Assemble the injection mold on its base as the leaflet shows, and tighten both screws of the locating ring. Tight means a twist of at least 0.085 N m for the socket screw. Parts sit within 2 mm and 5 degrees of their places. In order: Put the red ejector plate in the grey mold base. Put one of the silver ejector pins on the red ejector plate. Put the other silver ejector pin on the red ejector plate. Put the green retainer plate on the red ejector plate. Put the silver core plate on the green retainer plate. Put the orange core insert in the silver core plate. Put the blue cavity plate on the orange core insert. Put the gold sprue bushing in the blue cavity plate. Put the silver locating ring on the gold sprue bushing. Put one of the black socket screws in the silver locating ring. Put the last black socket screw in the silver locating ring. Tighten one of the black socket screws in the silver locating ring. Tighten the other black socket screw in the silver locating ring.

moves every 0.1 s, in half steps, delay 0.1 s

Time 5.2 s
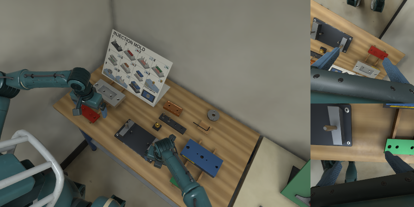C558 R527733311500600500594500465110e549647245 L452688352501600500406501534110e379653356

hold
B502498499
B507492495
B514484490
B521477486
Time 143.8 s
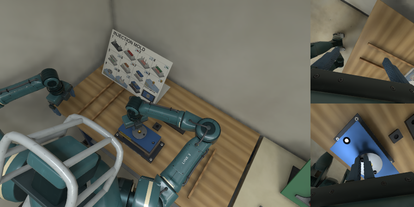C558 R497729353500600499594500535009e564662320 L409721378500600501536499593110e345677340

R502502499500608500500
R502502499500608500500e497484497
R502502499499606498500
R502502499499608498500
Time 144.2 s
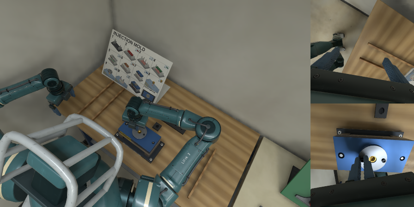C558 R497729353500600500590500456009e563659320 L409721378500600501536499593110e345677340

R502502499499606498500e495484497
R502502499500606500500
R502502499500606500500
R502502499499600498500e491482499
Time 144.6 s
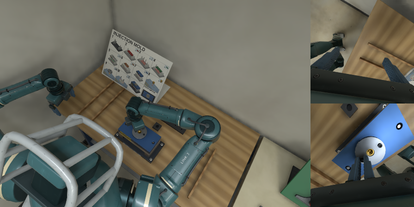C558 R497729353500600500532500405009e562655319 L409721378500600501536499593110e345677340

R502502499499562498500
R502502499500516500510
R502502499500460500506
R500500500500416500500
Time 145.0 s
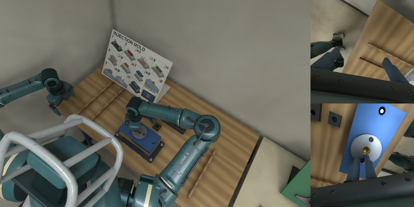C558 R498730353500600500500500400018e562653319 L409721378500600501536499593110e345677340

R500500500500396500500e503512503
R499500503500392500500
R500500500500392500500
R500500500500392500500
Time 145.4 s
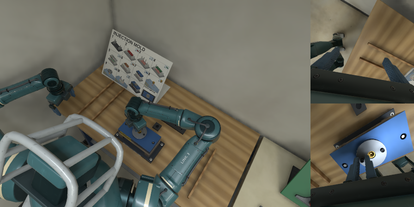C558 R498730353500600500569500428015e563656320 L409721378500600501536499593110e345677340

R500500500500392500500e503510501
R500500500500392500500
R500500500500392500500
R500500500500392500500e501514504
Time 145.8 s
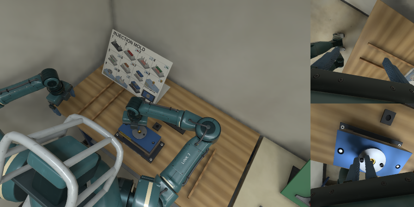C558 R498730353500600500600500499015e564659320 L409721378500600501536499593110e345677340

R500500500500392500500
R500500500500394500500e503510501
R500500500500392500500
R500500500500392500500
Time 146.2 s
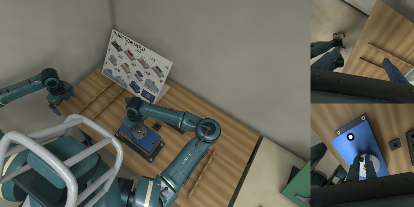C558 R498730353500600500570500571015e564662320 L409721378500600501536499593110e345677340

R500500500500392500500e501510502
R501500502500392500500
R501500502500392500500e499508503
R500500500500392500500
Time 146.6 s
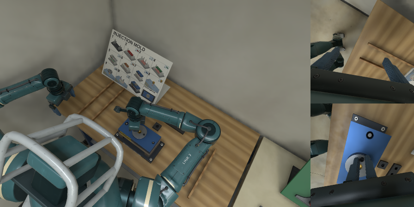C558 R498730353500600499498501600015e565665321 L409721378500600501536499593110e345677340

R500500500500392500500e502504499
R500500500500392500500
R500500500500392500500
R500500500500392500500
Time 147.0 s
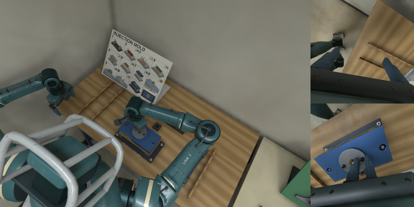C558 R498729353500600499426501567015e565667321 L409721378500600501536499593110e345677340

R500500500500394500500e504504499
R500500500500394500500
R500500500500392500500
R500500500500392500500e504506499
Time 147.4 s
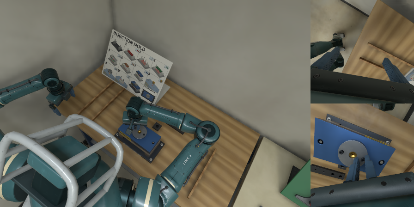C558 R498729353500600499400500494015e565668321 L409721378500600501536499593110e345677340

R500500500500392500500
R500500500500398500485
R500500500500436500500
R500500500500476500500
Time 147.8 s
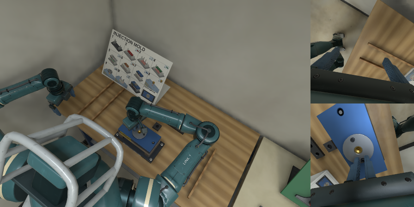C558 R497729353500600499431500428009e566670321 L409721378500600501536499593110e345677340

R503500501500496500500
hold
hold
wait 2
R503500501500546500500e498494501
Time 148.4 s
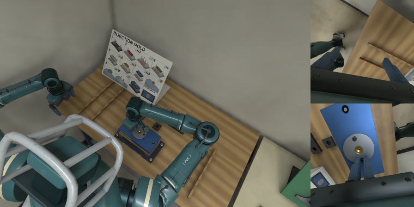C558 R497729353500600499435500424008e566671321 L409721378500600501536499593110e345677340

R503500501500590500500
R503500501500608500500e499488498
R503500501500608500500
R503500501499608498500
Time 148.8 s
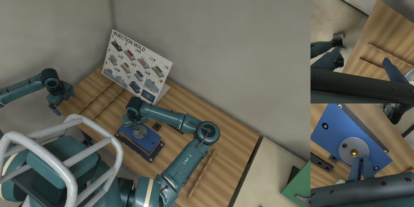C558 R497729353500600499403499476008e566670321 L409722378500600501536499593110e345677340

R503500501499610498500e496490501
R503500501499612498500
R503500501499610498500e499486498
R503500501499610498500
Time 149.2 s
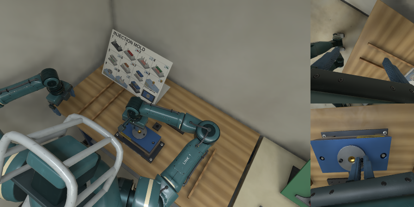C558 R497730353500600499410500544008e565668321 L409721378500600501536499593110e345677340

R503502501499610498500
R503502501499610498500e499486498
R503502501499610498500
R503502501499612498500
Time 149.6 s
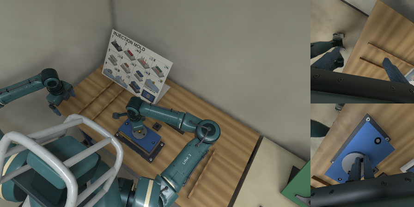C558 R497730353500600499478501598008e565666321 L409721378500600501536499593110e345677340

R503502501499610498500
R503502501499608498500e497486499
R503502501499610498500
R503502501500610500500
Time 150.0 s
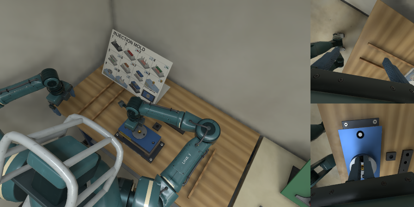C558 R497730353500600499555501583008e564664321 L409721378500600501536499593110e345677340

R503502501500608500500e499484496
R503502501499608498500
R502502499499610498500
R502502499499608498500
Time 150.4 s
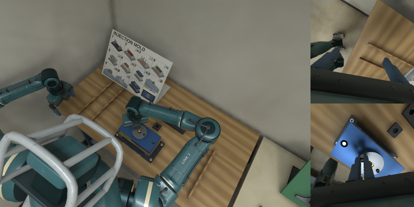C558 R497730353500600499598500517008e564661320 L409721378500600501536499593110e345677340

R502502499500606500500e497484497
R502502499500606500500
R502502499499608498500
R502502499499608498500
